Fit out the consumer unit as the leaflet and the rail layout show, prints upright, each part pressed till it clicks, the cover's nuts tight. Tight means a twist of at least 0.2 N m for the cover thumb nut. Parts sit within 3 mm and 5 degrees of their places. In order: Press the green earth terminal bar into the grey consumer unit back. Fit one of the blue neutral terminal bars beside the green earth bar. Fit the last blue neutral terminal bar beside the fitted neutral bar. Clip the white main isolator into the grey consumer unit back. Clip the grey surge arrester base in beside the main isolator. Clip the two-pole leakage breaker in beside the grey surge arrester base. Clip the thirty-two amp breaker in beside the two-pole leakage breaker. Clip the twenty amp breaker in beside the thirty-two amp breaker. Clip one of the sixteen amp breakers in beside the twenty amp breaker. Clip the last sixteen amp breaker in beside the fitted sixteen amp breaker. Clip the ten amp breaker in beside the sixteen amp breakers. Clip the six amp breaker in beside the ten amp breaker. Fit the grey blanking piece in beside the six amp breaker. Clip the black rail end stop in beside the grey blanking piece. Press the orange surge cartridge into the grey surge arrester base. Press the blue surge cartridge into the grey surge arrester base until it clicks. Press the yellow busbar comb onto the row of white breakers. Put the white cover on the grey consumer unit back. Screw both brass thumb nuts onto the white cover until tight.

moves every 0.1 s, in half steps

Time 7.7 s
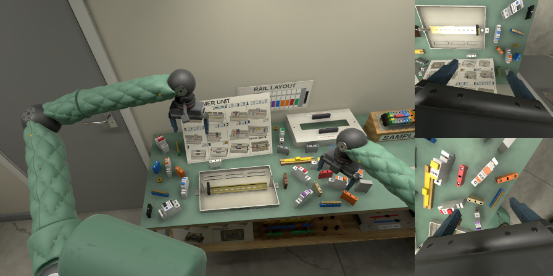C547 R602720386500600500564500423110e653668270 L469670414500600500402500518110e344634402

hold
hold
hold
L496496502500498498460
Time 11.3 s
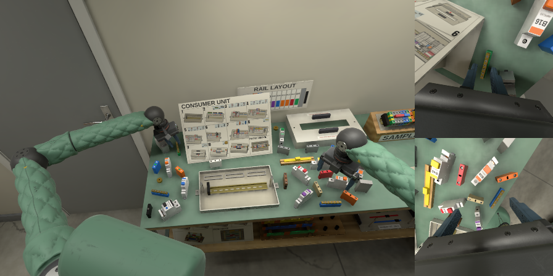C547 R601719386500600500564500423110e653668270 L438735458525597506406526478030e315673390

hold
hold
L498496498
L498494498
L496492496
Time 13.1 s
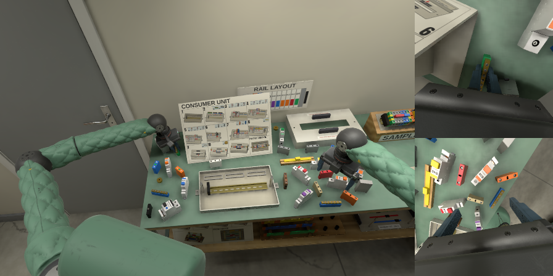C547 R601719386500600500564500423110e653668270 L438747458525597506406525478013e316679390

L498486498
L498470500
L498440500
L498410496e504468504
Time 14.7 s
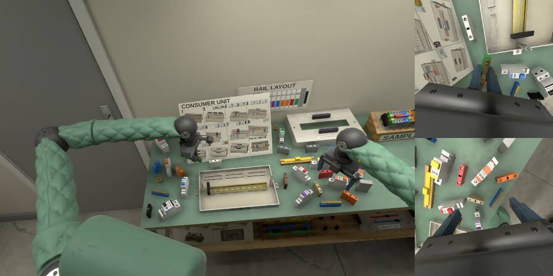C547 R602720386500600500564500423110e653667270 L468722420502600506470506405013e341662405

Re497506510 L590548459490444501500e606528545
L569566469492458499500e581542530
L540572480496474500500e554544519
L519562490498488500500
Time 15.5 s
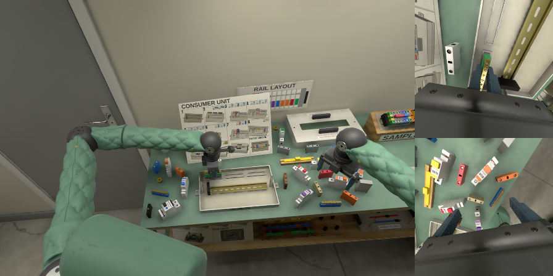C547 R601719386500600500564500423110e653668270 L485741413500600500504500400013e359672413

hold
hold
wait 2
L496496500
hold
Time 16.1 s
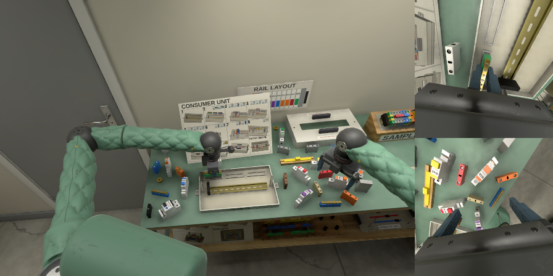C547 R601719386500600500564500423110e653668270 L485741413500600500504500400013e359672413

hold
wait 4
L498504498
L500512498500498500500
L500520498
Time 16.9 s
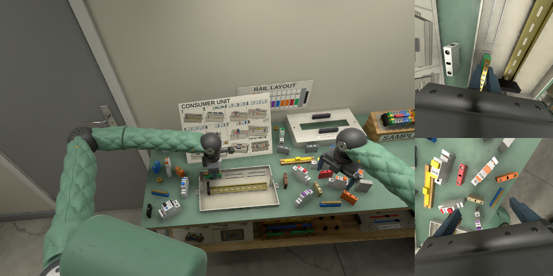C547 R601719386500600500564500423110e653668270 L485743413500600500504500400013e360673413

L498522498
L498520498
L498518500
L498518500
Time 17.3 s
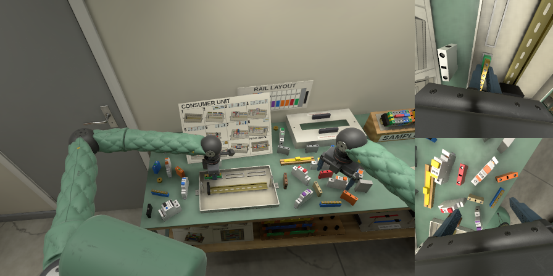C547 R601719385500600500564500423110e653668270 L485747413500600499504499400013e360675413

L498522500
L498528500
L498534500
hold
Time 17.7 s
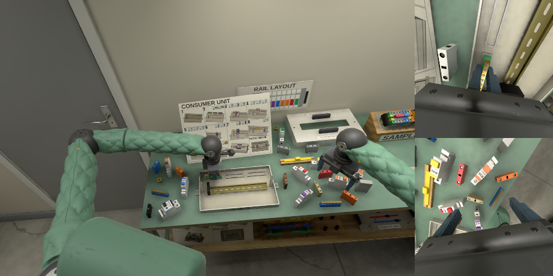C547 R601719385500600500564500423110e653668270 L485747413499600500504500400013e360675413

hold
L498522500
L498508500
L498498500
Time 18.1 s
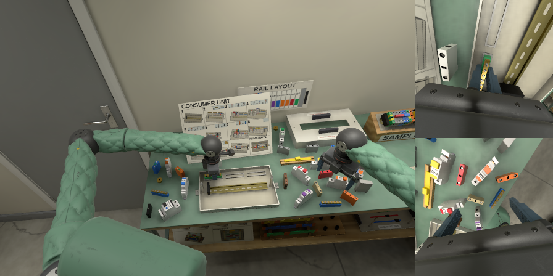C547 R602720386500600500564500423110e653668271 L485747413499600500504500400013e360676413

L498490500
hold
L500488500
hold
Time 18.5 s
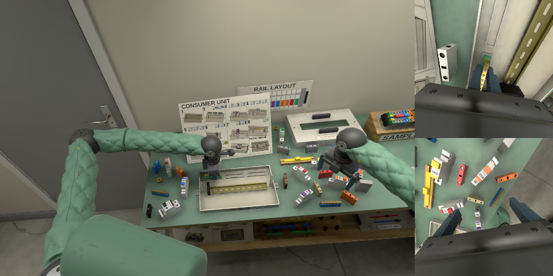C547 R601719386500600500564500423110e653668270 L485747413499600500504500400013e360675413

hold
L500488500502500498512
hold
hold
hold
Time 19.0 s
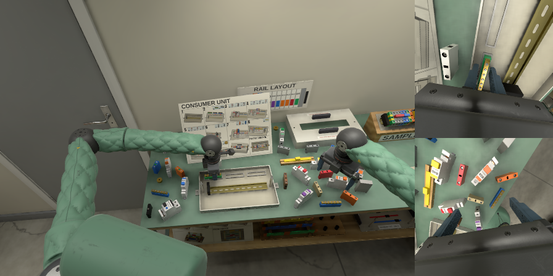C547 R601719386500600500564500423110e653668270 L485745414500600500504500400025e360675413

L496496498500500500500
L496492498
L496478498
Re501502512 L494448497e502474502
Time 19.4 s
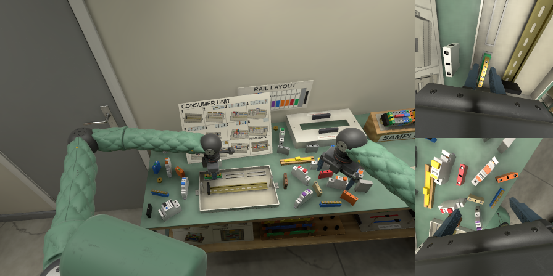C547 R601719386500600500564500423110e653668270 L485742413500600500505500400025e359674413

L486422495500502500507e494460499
Re499498514 L467412489500504500500e475458492
L445422485500508500500e453464485
Re501506512 L422446478500510500500
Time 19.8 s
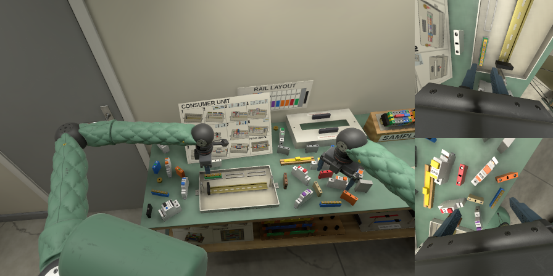C547 R601719386500600500564500423110e653667270 L477725411500600500500500400032e352665410

L402474472500512500500e413492465
L387496467498514500500e400502454
L383492468500516500500
L381498466500516500500
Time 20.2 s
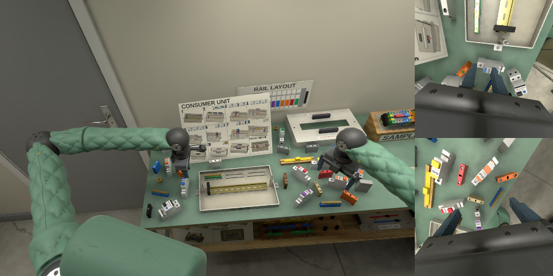C547 R601719386500600500564500423110e653669270 L454724404500600501490501401032e330663400

L383498464498514502500
L385500467498514502500e397504428
L390504469500514500500
L410514473500512500500
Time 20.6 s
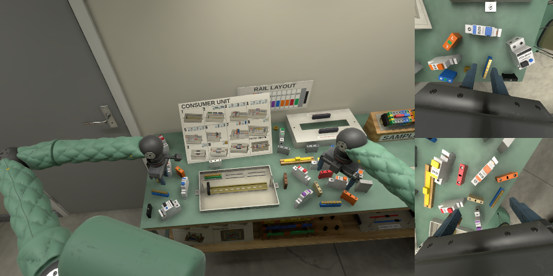C547 R601719386500600500564500423110e653668270 L433724398501600500481500402032e307664383

L432528479500508502500
L457542488500506502500
L478548494
L490538497
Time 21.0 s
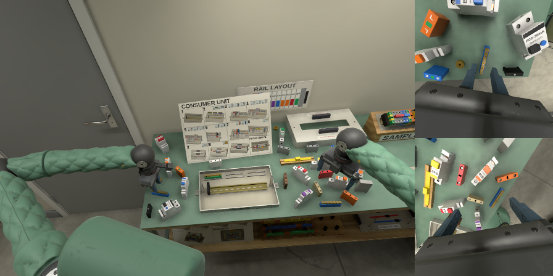C547 R601719386500600500564500423110e653669270 L423733395500600500476500403032e299669375

L496520498
hold
hold
hold
hold
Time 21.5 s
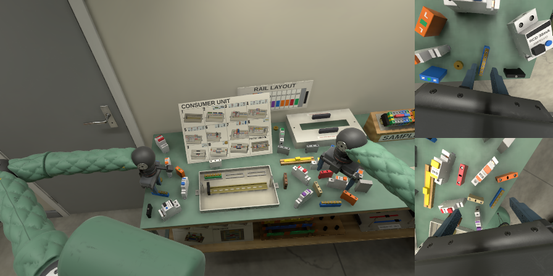C547 R601719386500600500564500423110e653669270 L423736395500600500476500403032e299670375

hold
hold
L498500500
hold
hold
L498498498
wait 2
L500506498
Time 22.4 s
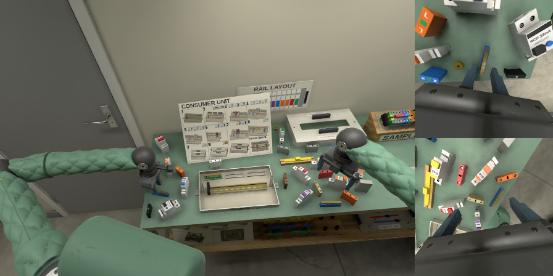C547 R601719386500600500564500423110e653669270 L423736395500600500476500403032e299670375

L500518498e509504509
Re499496512 L500538498e509512509
L500550498e509522509
L498542498
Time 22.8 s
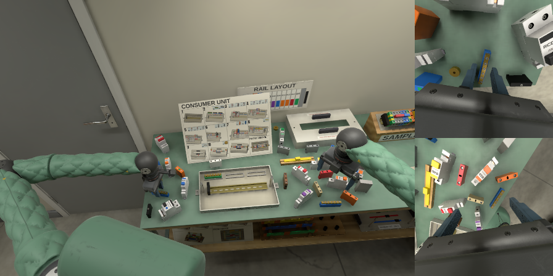C547 R601719386500600500564500423110e653668270 L423745395500600500476500403032e300672376

L496528500500500500468
L498510500
hold
hold
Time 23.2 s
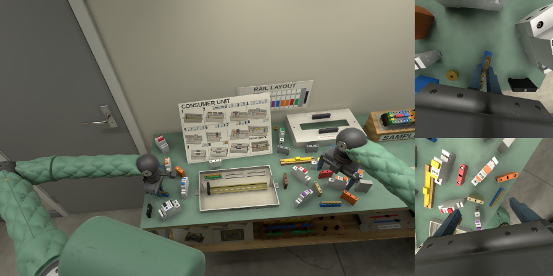C547 R601719386500600500564500423110e653669270 L423747395499600500476500403013e300675376

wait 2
L496496498
L498486498
L500470498
L504440500
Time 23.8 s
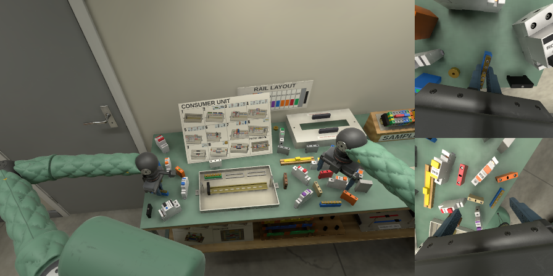C547 R601719386500600500564500423110e653669270 L423744395500600500476500403013e300673376

L514412501500498498500e511464513
Re501494512 L536398505500496500500e535454534
L561402512500494500500e561454556
L591430519500492500500e589468577
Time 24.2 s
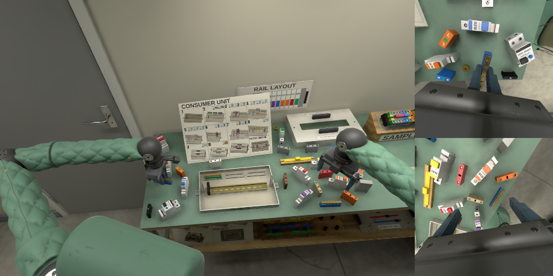C547 R601719385500600500564500423110e653668270 L433723397500600500479500402013e306664382

L612460523500490500500e608480587
L624482526500488500500e626488589
Re501502510 L624492524500488500500
L624498524500488498500
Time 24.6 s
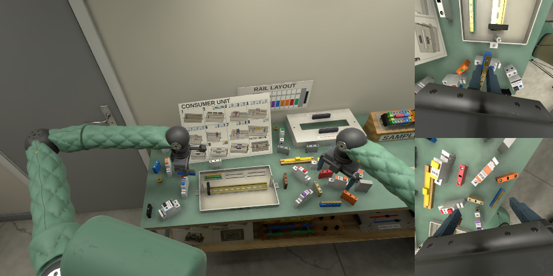C547 R602720386500600500564500423110e653669270 L457720403499600500487499401013e331660400

L624496524500488498500
L624502524500488498500
L626500524502488498500
L624510524502488498500
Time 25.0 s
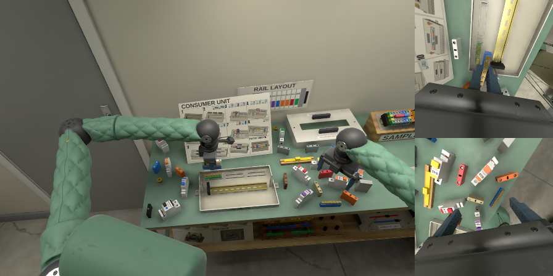C547 R601719386500600500564500423110e653668270 L487720409499600499497499400013e358660412

L614524523502488498500
L597548519502490498500
L571568515502492498500e583542514
L539572510e551544509
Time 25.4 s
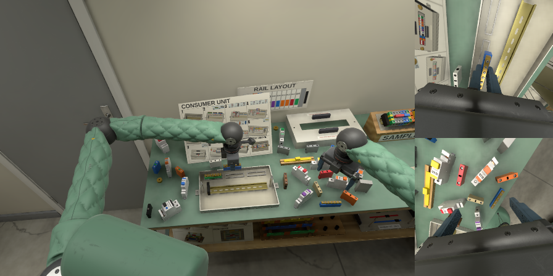C547 R602719386500600500564500423110e653668270 L506730413500600500503500400013e380666417

L516566506e530538505
Re499502510 L502546500e516532502
L496522500500500500500
L496506500
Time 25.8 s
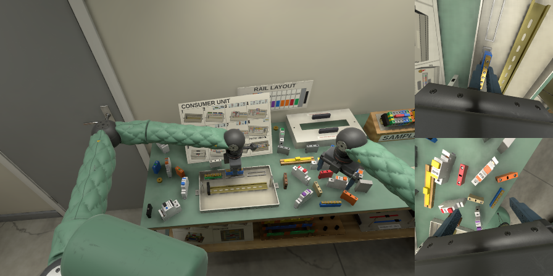C547 R601719386500600500564500423110e653668270 L508740414500600500504500400013e382671417

hold
hold
hold
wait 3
L496496498
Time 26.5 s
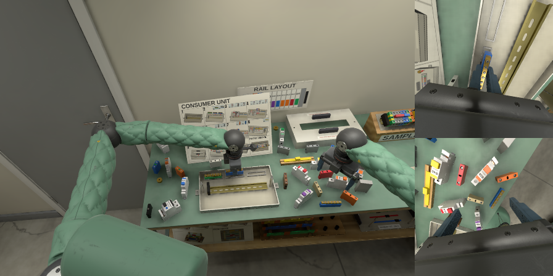C547 R601719386500600500564500423110e653668270 L508741414500600500504500400013e382671417

hold
hold
hold
L500504498
L502512498
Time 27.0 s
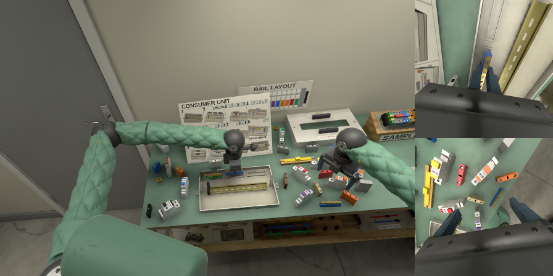C547 R601719386500600500564500423110e653668270 L508741414500600500504500400013e382671417

L500520498
L498522500
L498520498
L498518498
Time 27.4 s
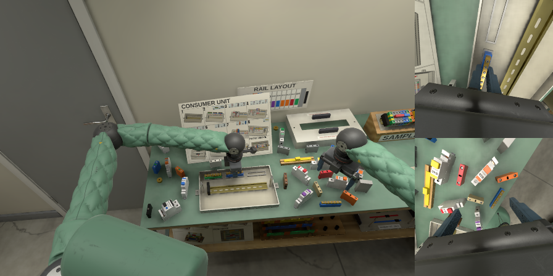C547 R601719386500600500564500423110e653668270 L508746414500600500504500400013e383674417

L496516498
L498520498
L498528498
L498532498
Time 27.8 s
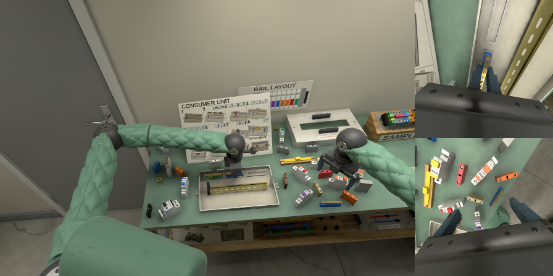C547 R601719385500600500564500423110e653668270 L508746414500600500504500400013e383675417

L496534498
L496532498
L496520498
L498508498
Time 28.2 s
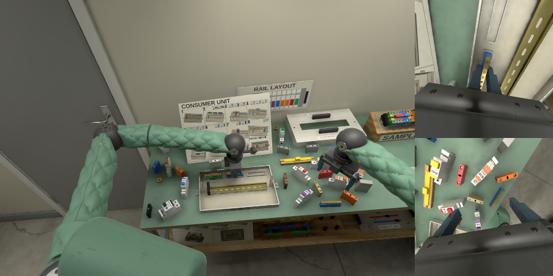C547 R601720386500600500564500423110e653668270 L508746414500600500504500400013e383675417

L498498498
L498490498
L498488498
hold
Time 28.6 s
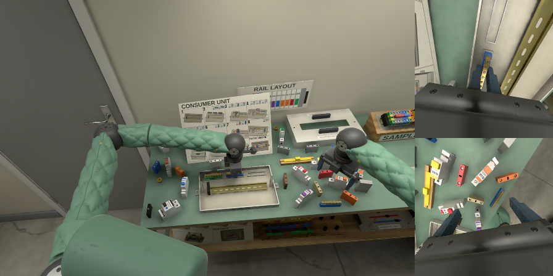C547 R602720386500600500564500423110e653668270 L508746414500600500504500400013e383675417

hold
hold
L498488498500498500512
hold
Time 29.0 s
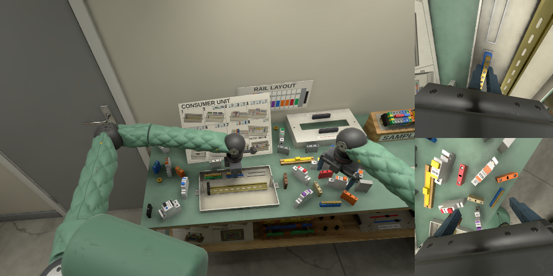C547 R601719386500600500564500423110e653668270 L508746414500600500504500400013e383674417

hold
hold
R498498498500502500460 L496498498
R498498498500504500460 L498490500
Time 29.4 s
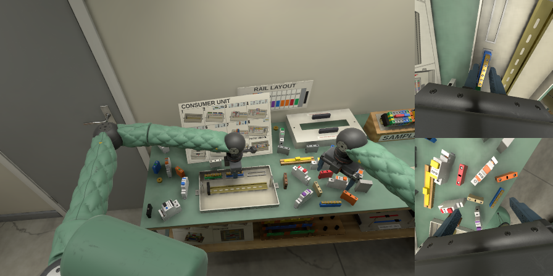C547 R602719385500600500563500422110e653668270 L508745414500600500505500400025e383674417

R499498494500510500460 L496474500
R498496484500524500460 L492442499
R499496472500538500460e500504500 L482416500500498498536e488458499
R500498462500554500462e498504476 L459412506500494498500
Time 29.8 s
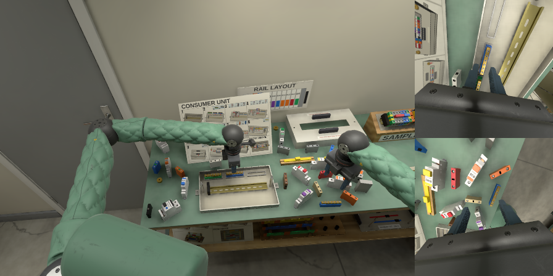C547 R602719382500600499546500411055e653668267 L506732415500600500506500400029e381668417

R498506454500566500500e499504468 L435424510500492500500
R498524456500564500500e499508468 L406452517500488500500
R498544464500554500500e502508476 L387478521500486500500
R498560476500538498500e499508488 L375496526498484500500
